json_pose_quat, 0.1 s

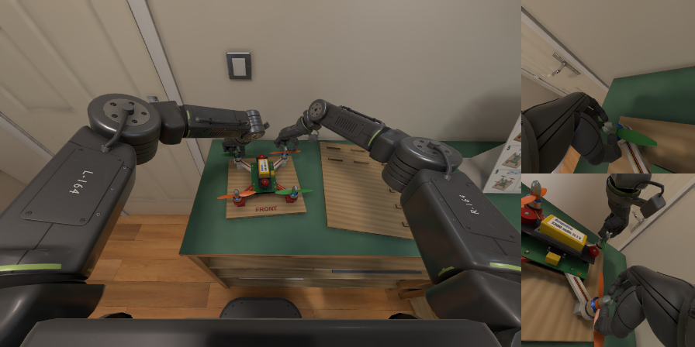R 649 -98 92, 0 0 -100, 33 94 0, 11, tips 14 22 90, 15 56 91, 6 36 62, -8 34 55, -18 33 49. L 631 94 91, 0 0 -100, -63 -77 0, 12, tips 14 -22 91, 14 -57 91, 5 -36 62, -8 -34 56, -18 -33 50. Base. Head 0 50. Camera 132 -1 563, 64 0 -77, 0 -100 0
{"right": {"position": [0.649, -0.098, 0.092], "rotation": [0.000, 0.168, 0.986, 0.001], "gripper": 0.011, "thumb": [0.014, 0.022, 0.090], "index": [0.015, 0.056, 0.091], "middle": [0.006, 0.036, 0.062], "ring": [-0.008, 0.034, 0.055], "little": [-0.018, 0.033, 0.049]}, "left": {"position": [0.631, 0.094, 0.091], "rotation": [0.001, -0.942, 0.336, 0.000], "gripper": 0.012, "thumb": [0.014, -0.022, 0.091], "index": [0.014, -0.057, 0.091], "middle": [0.005, -0.036, 0.062], "ring": [-0.008, -0.034, 0.056], "little": [-0.018, -0.033, 0.050]}, "base": [0.000, 0.000, 0.000], "head": [0.002, 0.871]}

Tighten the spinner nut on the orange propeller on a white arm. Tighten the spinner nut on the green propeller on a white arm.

{"right": {"position": [0.649, -0.097, 0.092], "rotation": [0.000, 0.172, 0.985, -0.003], "gripper": 0.005, "thumb": [0.014, 0.026, 0.090], "index": [0.015, 0.051, 0.091], "little": [-0.018, 0.033, 0.050]}, "left": {"position": [0.632, 0.094, 0.091], "ring": [-0.008, -0.034, 0.055]}}
